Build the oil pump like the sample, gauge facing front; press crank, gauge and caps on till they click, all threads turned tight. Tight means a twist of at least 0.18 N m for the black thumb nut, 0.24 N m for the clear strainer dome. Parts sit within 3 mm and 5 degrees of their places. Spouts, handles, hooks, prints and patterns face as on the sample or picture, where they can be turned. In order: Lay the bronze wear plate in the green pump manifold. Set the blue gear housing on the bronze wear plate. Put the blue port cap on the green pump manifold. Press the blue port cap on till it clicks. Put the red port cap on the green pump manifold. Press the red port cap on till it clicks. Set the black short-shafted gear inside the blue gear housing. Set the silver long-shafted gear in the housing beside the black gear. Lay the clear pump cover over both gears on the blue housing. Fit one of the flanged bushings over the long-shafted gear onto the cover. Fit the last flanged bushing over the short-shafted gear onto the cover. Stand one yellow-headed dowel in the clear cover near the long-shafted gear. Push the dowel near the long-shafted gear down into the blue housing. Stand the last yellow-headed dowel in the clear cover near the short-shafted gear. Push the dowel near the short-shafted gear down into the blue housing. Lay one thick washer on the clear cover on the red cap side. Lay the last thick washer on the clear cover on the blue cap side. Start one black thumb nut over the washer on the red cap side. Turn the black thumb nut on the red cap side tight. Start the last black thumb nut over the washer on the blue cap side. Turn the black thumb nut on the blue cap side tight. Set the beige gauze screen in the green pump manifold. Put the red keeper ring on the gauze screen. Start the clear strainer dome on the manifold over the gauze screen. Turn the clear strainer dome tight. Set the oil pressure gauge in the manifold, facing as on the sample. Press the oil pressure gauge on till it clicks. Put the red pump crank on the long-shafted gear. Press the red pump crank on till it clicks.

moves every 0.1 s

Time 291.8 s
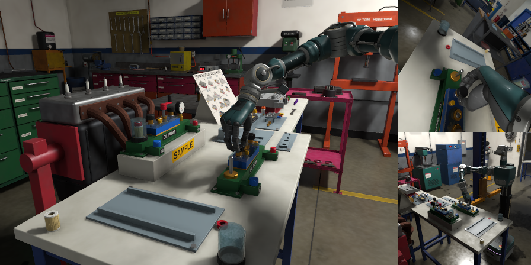C516 R530570456500600500428500431021t514526624i524562625m506563626r490543556l478542551e617493500

Rt503517496i499493498
Rt502512497i499495498m500494497
Rt502511498i499496499m500494498
R501499499500499500500t501505499i500498499m500497499
R501499499500498500500t500500499i500499500m500499500
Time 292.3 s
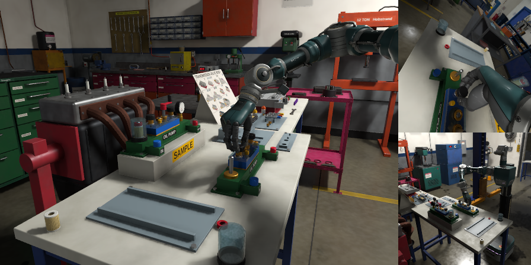C516 R530569456500600500428500431023t514526624i524563625m506563626r490543556l478542551e618493500

R501500499500496500500t500499500i500501500m500501500
R501500498500493500500t500499500i500501500m500501500
R501500498500485500500t500498500i500502500m500502500
R501499498500475500500t500497500i500504500m500504500
R501500498500463500500t500496500i500507500m500509499r500498504l500499502
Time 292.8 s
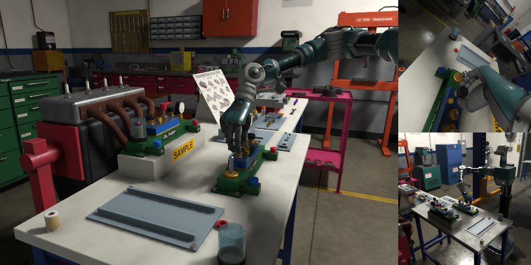C516 R531570456500600500445500417028t514523624i524565625m506566626r490543556l478542551e615496499

R500500498500453500500t501498500m500509499r500499503l500498505
R500500498500447501500t501500500m500504499r500498507l500499504e457509486
R500499498500445501500r500500504
R501499498500445500500m500498500r500500504l501499503
R502499499500445500500r500500502
